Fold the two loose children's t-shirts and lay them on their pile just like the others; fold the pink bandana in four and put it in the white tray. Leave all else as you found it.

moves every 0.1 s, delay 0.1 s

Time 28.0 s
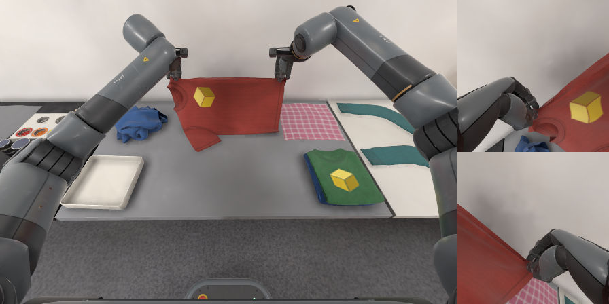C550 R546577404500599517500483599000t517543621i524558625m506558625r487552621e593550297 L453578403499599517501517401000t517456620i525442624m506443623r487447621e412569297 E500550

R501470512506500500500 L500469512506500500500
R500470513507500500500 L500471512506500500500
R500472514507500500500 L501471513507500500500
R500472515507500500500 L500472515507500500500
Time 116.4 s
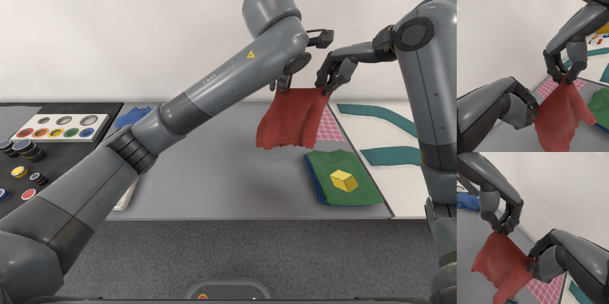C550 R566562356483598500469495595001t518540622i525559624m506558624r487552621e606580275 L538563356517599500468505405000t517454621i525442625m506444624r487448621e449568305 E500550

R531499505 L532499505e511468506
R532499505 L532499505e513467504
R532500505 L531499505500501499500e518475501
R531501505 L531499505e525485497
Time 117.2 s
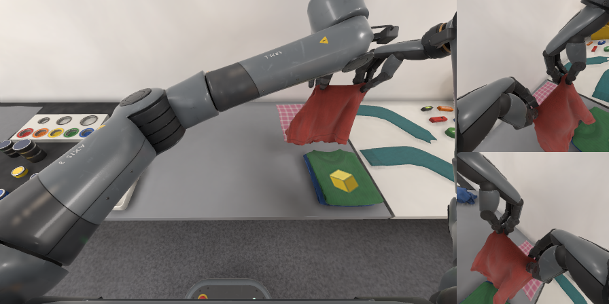C550 R593562361482598500470495595001t518540622i525559624m506558624r487552621e610576272 L565563361517599499468505406000t517454621i525442625m506444624r487448621e467548306 E500550

R524502503 L525502503e525487490
R520502503500500500500e501498500 L520502503e520485491
R516502503e502495500 L516502503e516485492
R511501502 L511501503e512489493
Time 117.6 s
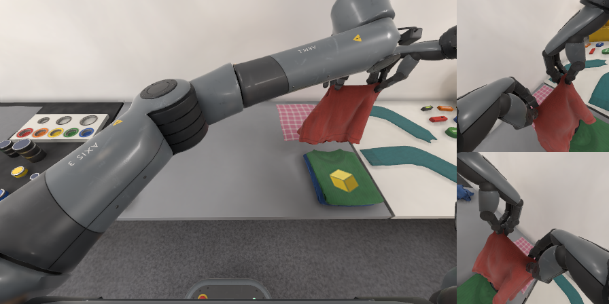C550 R603563362482598500470494595001t518540622i525559624m506558624r487552621e611574271 L575564362517599499467505406000t517454621i525442625m506444624r487448621e478541301 E500550

R508500501 L508500501e509491495
R504500500 L504499501
hold
hold
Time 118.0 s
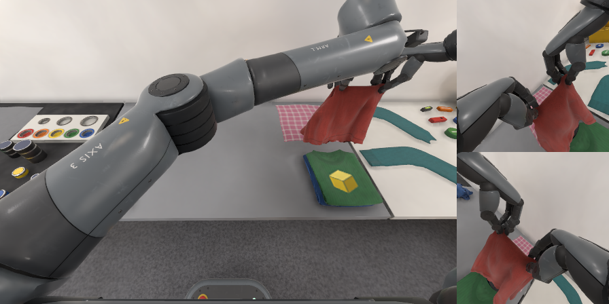C550 R607564363482598500469495595001t518540622i525559624m506558624r487552621e612573271 L578565363517598499468505406000t517454621i525442625m506444624r487448621e482538299 E500550

hold
R501499500 L500500499
hold
Rt503530485
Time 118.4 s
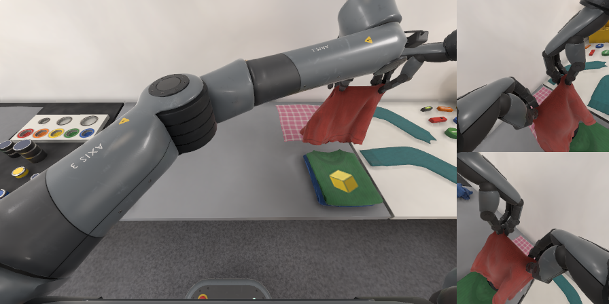C550 R607564363483598500470495595001t518540622i525559624m506558624r487552621e612573271 L579565363517598500468505406000t517454621i525442625m506444624r487448621e482538299 E500550

R500500499
Rm500488495
Ri498479491
hold
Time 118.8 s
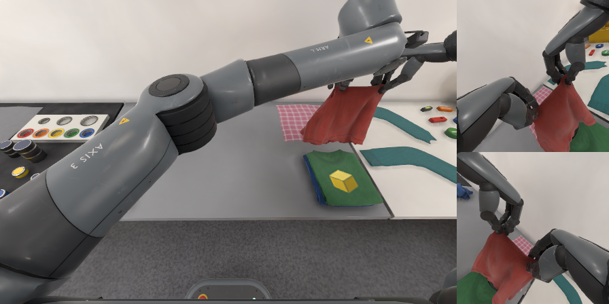C550 R607564363483598500470495595001t518541622i525559625m506558625r487552621e612573271 L579565363517598500468505406000t517454621i525442625m506444624r487448621e482538299 E500550

Rr500499500
Rt504530484i498478491
hold
hold
Ri498478490m500487494
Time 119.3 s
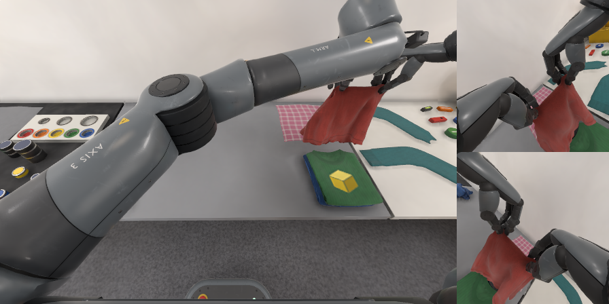C550 R607564363482598500470495595001t518541622i525559625m506558625r487551621e612573271 L579565363517598500468505406000t517454621i525442625m506444624r487448621e482538299 E500550

Rt504531484
hold
hold
Rr500499500
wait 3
R500504502 L500504502
R500509504501500500500 L501509504501499500500e500500499
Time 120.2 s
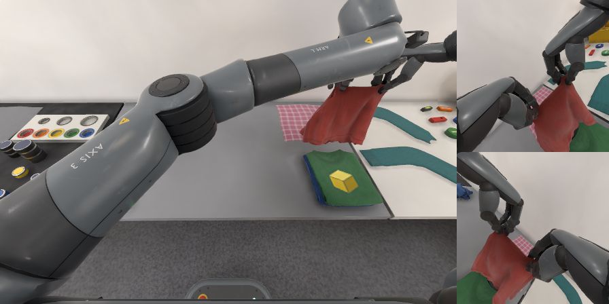C550 R607564363482598500470495595001t518541622i525558625m506558625r487550621e612573271 L579565363517598500468505406000t517454621i525442625m506444624r487448621e482538299 E500550

R501515505502500500500 L501514505502499500500e499499501
R502518505502500500500 L501518505503499500500e498499502
R501519503503501500500 L501520503503500500500e495501502
R501520500503501500500 L501520501503500500500e494502502
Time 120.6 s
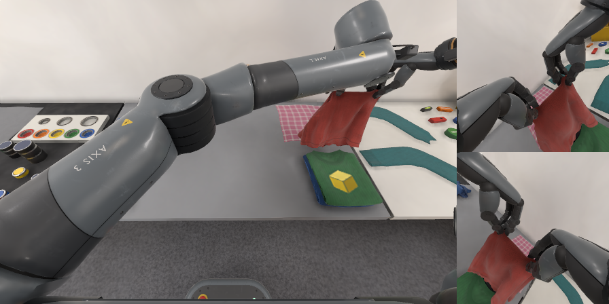C550 R607570365482598502470493595001t518541622i525558625m506558625r487550621e611576270 L579571365517598503469508405000t517454621i525442625m506444624r487448621e482538299 E500550

R501519497503500500500 L501520498503499500500e493500502
R501520495503500500500 L501520495503499500500e495499503
R500518491503501500500 L500517491502499500500e493495503
R500514488 L499514488502500500500
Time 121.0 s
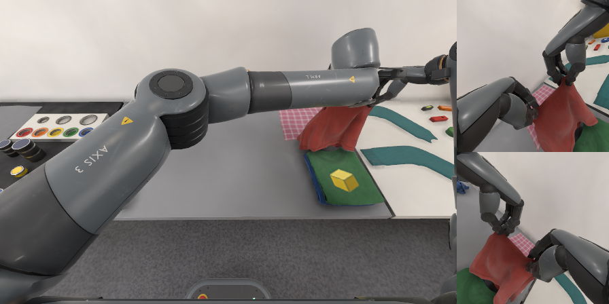C550 R608578364482598507470488595001t518541622i525558625m506558625r487550621e611582265 L580579364517598507469512406000t517454621i525442625m506444624r487448621e480538300 E500550

R500510484502500500500 L499510484502500500500
R500505481502500500500 L500506481502500500500
R500504478 L500504478502500500500
R500504477501500500500 L500504477
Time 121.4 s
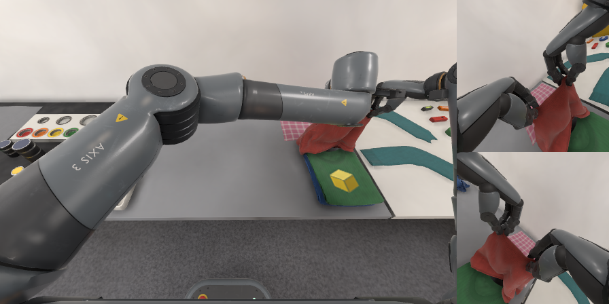C550 R608583358483598510471485595001t518541622i525558625m506558625r487550621e611588257 L580584358517598510470515406000t517454621i525442625m506444624r487448621e476537302 E500550

R500505478501500500500 L499505478501499500500
R500506479501500500500 L499507479501499500500
R501508480 L500508480501500500500e497497501
R501509481501500501500 L500508481
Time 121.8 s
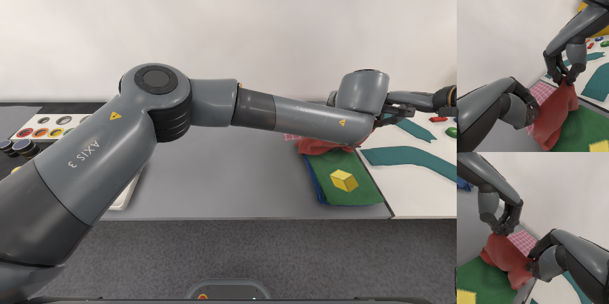C550 R608585348483598512471483594001t518541622i525558625m506558625r487550621e610592248 L580587348517598513471517406000t517454621i525442625m506444624r487448621e474537303 E500550

R500509482 L499509482
R500510482500500500500 L500511482501500500500
R500509486 L500509486
R500507490500500500500 L500506490
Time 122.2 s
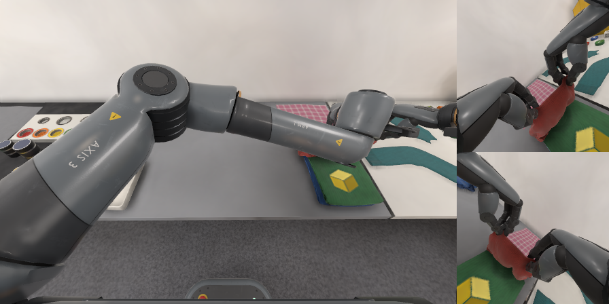C550 R608590340483598514472482594001t518541622i525558625m506558625r487550621e608597239 L580591341518597514471519406000t517454621i525442625m506444624r487448621e473538303 E500550

R500503495 L499503496
hold
L499500500
hold
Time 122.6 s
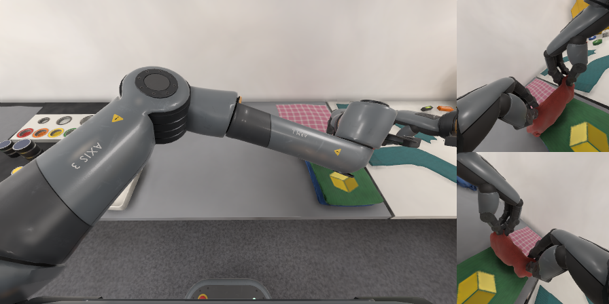C550 R608592338483598514472482594001t518541622i525558625m506558625r487550621e608598236 L580593338518597514471519406000t517454621i525442625m506444624r487448621e473539304 E500550

hold
L500500499
hold
L500500500
hold
R500500499 L500500499
R500502496 L500502496
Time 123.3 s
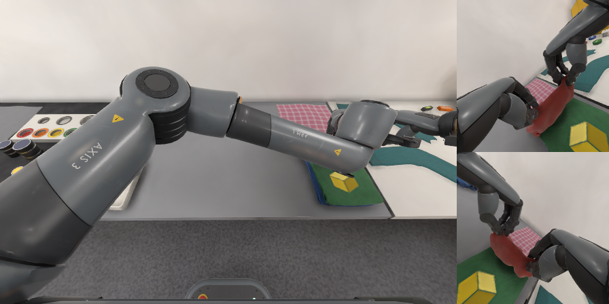C550 R608592338483598514472482594001t518541622i525558625m506558625r487550621e608598237 L580593338517597514471519406000t517454621i525442625m506444624r487448621e473539303 E500550

R500505493 L500505493
R500508490 L500508490
R501510488501500500500 L500510488
R501511486 L500511486
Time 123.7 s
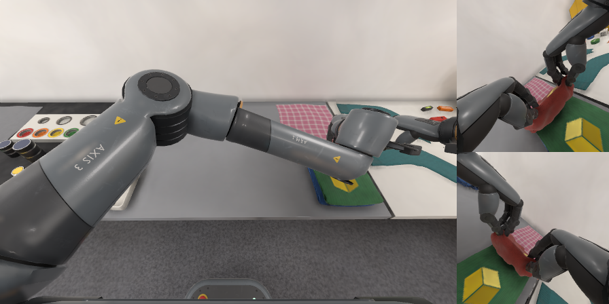C550 R608594335483598514472482594001t518541622i525558625m506558625r487550621e607599234 L580596335517597514470519406000t517454621i525442625m506444624r487448621e473540303 E500550

R500511486 L500511486
R500511486 L500511486501500500500e504502498
R501511487 L500510487
R501511487501500501500 L501510487
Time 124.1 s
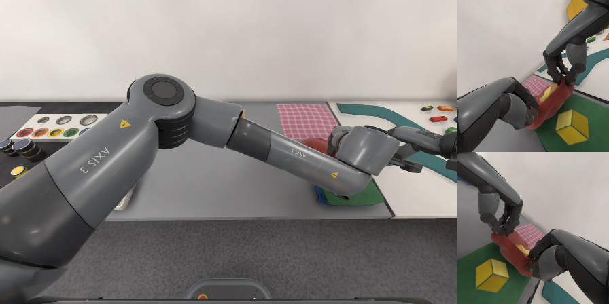C550 R608599329483597515472481594001t518541622i525558625m506558625r487550621e604602227 L580600328517597515470520407000t517454621i525442625m506444624r487448621e474541303 E500550

R500510487 L501511487
R500511486 L500512486500500501500
R500511486 L500511486e506501498
R501511487500500500500e488503487 L500511486e506497497
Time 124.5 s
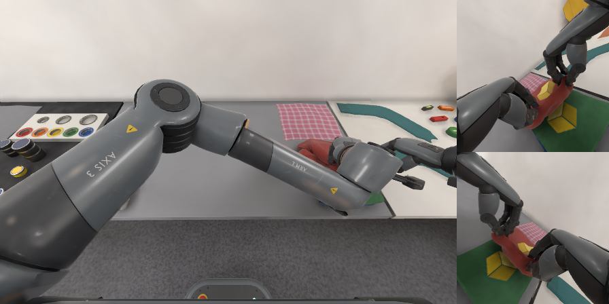C550 R608604323482597516472480594001t518541622i525558625m506558625r487550621e600604220 L581605323517597515470520407000t517454621i525442625m506444624r487448621e476543302 E500550

R501511487 L500511487501499500500e507498497
R500511487500500500500 L500512487
R501511487501500500500 L501511487
R501511486 L501511486
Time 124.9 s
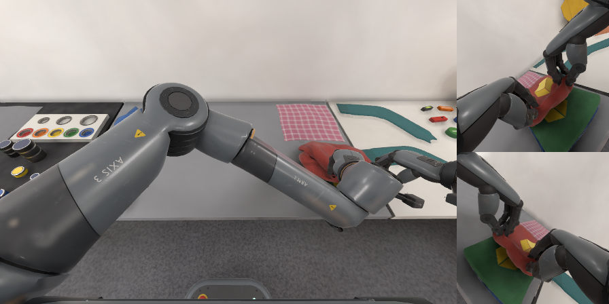C550 R608609317483597516472479594001t518541622i525559625m506558625r487550621e595607215 L581610317517597516471521406000t517454621i525442625m506444624r487448621e478543301 E500550

R500511486 L500511486
R500511486500500500500 L500511487501500500500
R500511487 L500511487
R500511487 L500511486
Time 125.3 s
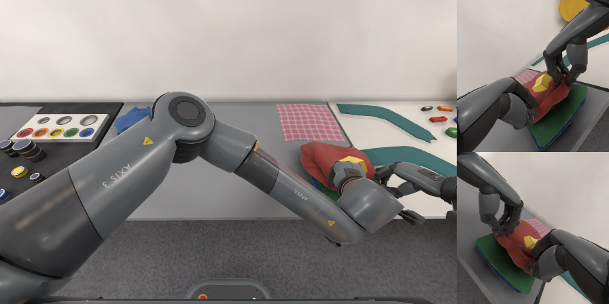C550 R609614311483597517472478594001t518541622i525559625m506558625r487550621e591607208 L581615311517597517471521407000t517454621i525442625m506444624r487448621e480546300 E500550

R500510487500500500500 L499510487
R500508489 L500508490e505501497
R500507492 L500506493
hold
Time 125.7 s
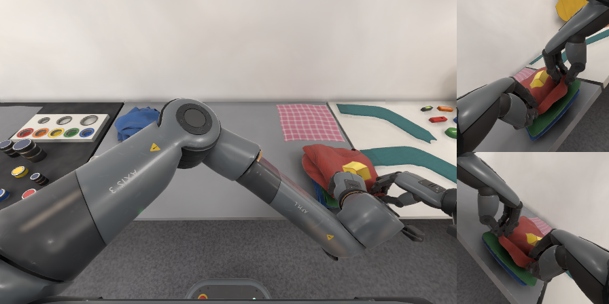C550 R609617307483597518472478593001t518541622i525559625m506558625r487550621e587608203 L581619306517597517471522407000t517454621i525442625m506444624r487448621e483549299 E500550

L500501499
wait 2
R501505498
L501501500
hold
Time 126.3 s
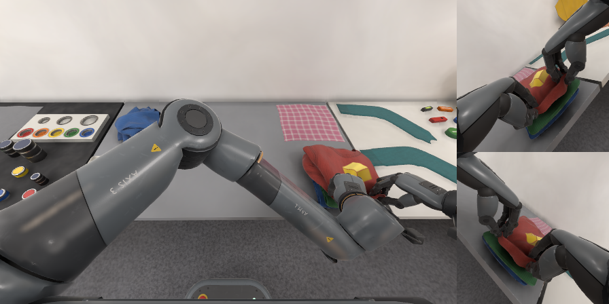C550 R609617306483597519472477593001t518541622i525559625m506558625r487550621e587608203 L581620306517597517471522407000t517454621i525442625m506444624r487448621e483549299 E500550

hold
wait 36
R501500500500500500500
hold
hold
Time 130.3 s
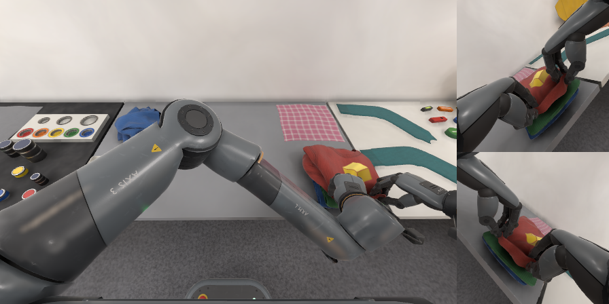C550 R609617306483597519472477593001t518541622i525559625m506558625r487550621e587608203 L581620306517597517471522407000t517454621i525442625m506444624r487448621e483549298 E500550

R500502500
hold
R500500500500500500500
hold
hold
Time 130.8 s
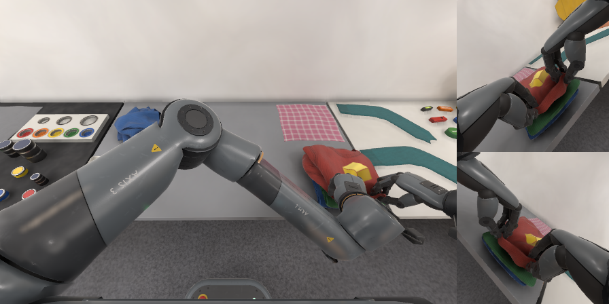C550 R609617306483597519472477593001t518541622i525559625m506558625r487550621e586608202 L581620306517597517471522407000t517454621i525442625m506444624r487448621e483549298 E500550

hold
R500500500
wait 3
R500504499499500500500
R501507498498500501500t502523489i499483493m500490496r500502500 Lt503483492i499516494m500506498r500498500
R501506498t500507497i499493497m500497498r499506500 L500500500t500498500i499506498m500501500r500495500
R501505498t499496501i500499499m500500499r499508500 L500500500t499510503i500499500m500497501r499493500
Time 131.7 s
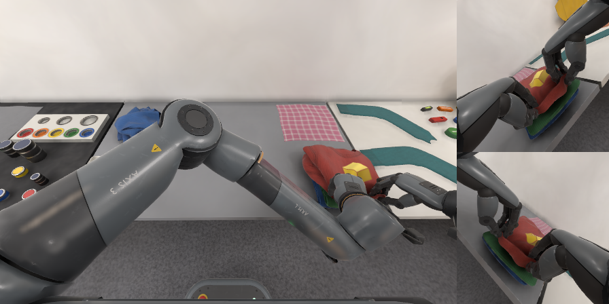C550 R609618306483597518473477594002t518541622i525559625m506558625r487551621e587608203 L581620306517597517471522407000t517455621i525442625m506444624r487447621e483549298 E500550

R501505498t499490501i500503499m500504499r499511500 L500499499t499515503i500496500m500493501r499491500
R500504497498500500500t499492501i500501500m500502500r500505500 L501498499t500512502i500499500m500496500r500496500
R500502497t499489500i501506500m500507500r499507500 L501498499t500511501i501494500m500491500r499493500
R500501498t499494500i500504500m500504501r500503500 L500498499500501499500t500502500i500498500m500497500r500498500
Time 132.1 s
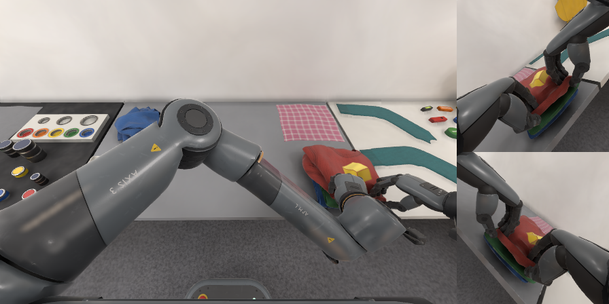C550 R609618305483597517473479594014t517531624i525562625m506562624r486561621e587607202 L581619305517597517471522407012t517468624i525439625m506439624r486439621e483549299 E500550

R500500498t500495500i501507499m500508500r499506500 L500496498t500505500i501494500m500495500r499494500
R499498498499500500500t500499500i501506500 L500494498499500500500t500503500
R499492497498499500500m500506501 L500490497
R500485496498499500500i500504500m500504501r500502500 L500485497498501500500
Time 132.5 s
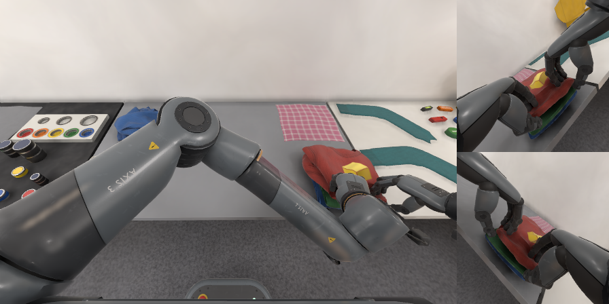C550 R609617304483597516473480594026t516526624i526569624m506569624r486567621e587607201 L581617304517597516471521407023t517473624i525434625m506434624r486433621e482548299 E500550

R501481498497498499500i500500501m500499500 L499481498497503501500t500501500i500499500m500499500r500499500e495487504
R500480500497497499500t500497500i500500501m500499500r500503500 L497479500497505502500t500502500i500498500m500498500r500498500e492479505
R503480503497495498500i500499500 L490476505497508502500t500503500i500497500m500497500r500497500e482476509
R505482506496493497500t500496500i500501499m500501500r500503500 L483473510497512503500t500502500i500498500m500498500r500498500
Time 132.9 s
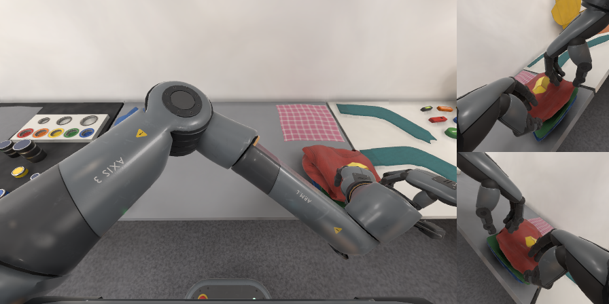C550 R609609303483598511469484594029t516525624i526570625m506570625r485569621e592605203 L580609304516598512465517408026t517474624i525432625m506432624r485431621e480542300 E500550

R507482510496492496500t500497500i500502500m500502500r500503500 L476471516497514504500t500504500i500497500m500496500r500497500
R508483512496491496500i500502500 L470472519497514504500t500502500m500498500
R509484512496491497500t500497500i500503500m500504500r500503500 L466475520497514504500t500505500i500496500m500496500r500496500
R510485512496492497500m500502500 L466479520497514505500t500502500i500498500m500499500r500498500
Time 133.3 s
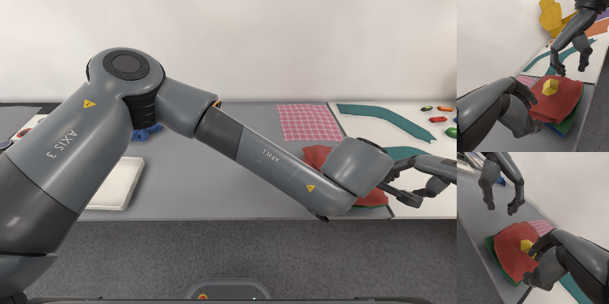C550 R613602307488599503456492590034t516522623i526572625m506572625r485572621e602600211 L569596310513599504446511416032t517477624i526429625m506428624r485428621e464533306 E500550

R511485512498491496500t500497500i500503500m500503500r500502500 L468484520498515504500t500504500i500497500m500497500r500497500e459485502
R512486512499490497500 L470488519499515503500t500502500e462486499
R513487512500490497500 L470491519500515503500
R513488512501490497500 L470493520500516503500
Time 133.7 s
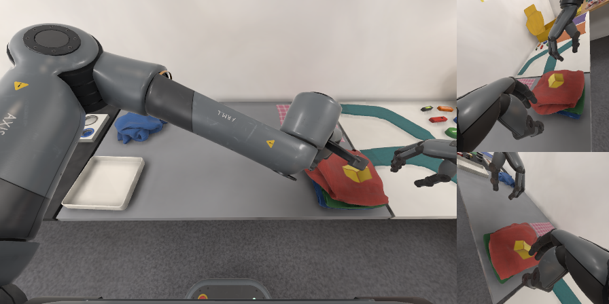C550 R618595312492600498444497583040t516519623i526575625m506575625r485575621e611593221 L555590319508600500428506430039t517481624i526426625m506425624r485425621e445527307 E500550

R514489513501490498500 L469494521501516503500
R516490513500489498500e515478517 L468494522501516503500
R517491514500489497500e517471513 L468496523501516503500
R518491514501490497500e513475515 L468497523501516503500
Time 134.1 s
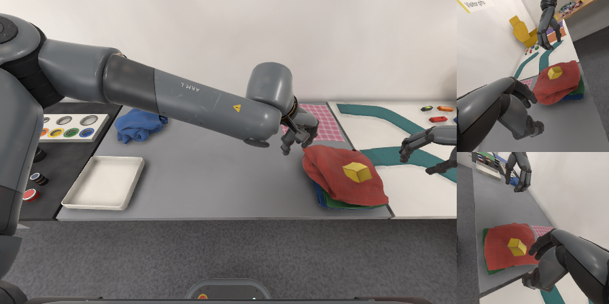C550 R625590318496600498431499573040t516519623i526575625m506575625r485575621e617585229 L541587328504600499413503450039t516481624i526425625m506425624r485425621e431523305 E500550

R515493512501492498500e507484516 L473498519500513503500
R510496509501494498500e504490513 L481499514500509502500
R505498504 L490500507501505502500
R502499501500499500500
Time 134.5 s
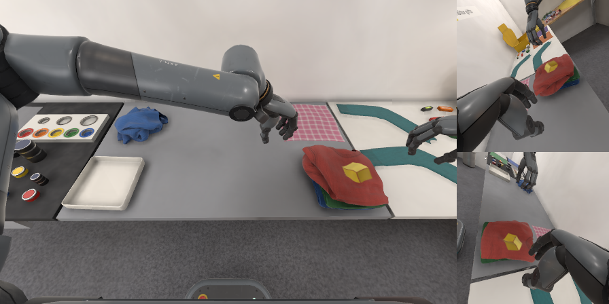C550 R630588323500600499423501564040t516519623i526575625m506575625r485575621e621577236 L531587335501600499406501465039t516481624i526425625m506425624r485425621e423522302 E500550

hold
L500500499500500500500
R499500500
L499500500 B500500499
